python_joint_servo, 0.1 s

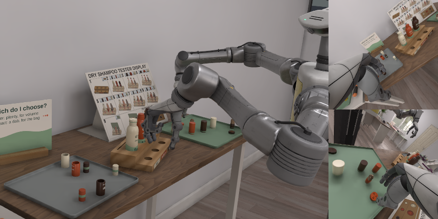R joints 69 75 -73 79 134 -80 -91, 603 -427 907, 0 1 -100, -22 98 1, 40, tips 14 23 134, 26 79 136, 7 79 136, -11 43 71. L joints 16 89 -2 140 78 -69 39, 497 350 1052, 1 0 -100, -94 34 -1, 57, tips 13 -14 134, 26 -87 135, 7 -87 135, -11 -43 71. Torso joints 678. Base. Camera 214 1503 1497, 23 -93 -28, -96 -26 7
right.servo_j([1.204, 1.307, -1.279, 1.371, 2.340, -1.388, -1.597])
right.gripper.move(0.040)
right.move_thumb(0.014, 0.023, 0.134)
right.move_index(0.026, 0.079, 0.136)
right.move_middle(0.007, 0.079, 0.136)
right.move_ring(-0.011, 0.043, 0.071)
left.servo_j([0.288, 1.554, -0.027, 2.445, 1.363, -1.206, 0.674])
left.gripper.move(0.057)
left.move_thumb(0.013, -0.014, 0.134)
left.move_index(0.026, -0.087, 0.135)
left.move_middle(0.007, -0.087, 0.135)
left.move_ring(-0.011, -0.043, 0.071)
torso.move(0.678)
base.move(0.000, 0.000, 0.000)

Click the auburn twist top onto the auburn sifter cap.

right.servo_j([1.204, 1.294, -1.313, 1.341, 2.341, -1.377, -1.632])
right.move_index(0.026, 0.079, 0.135)
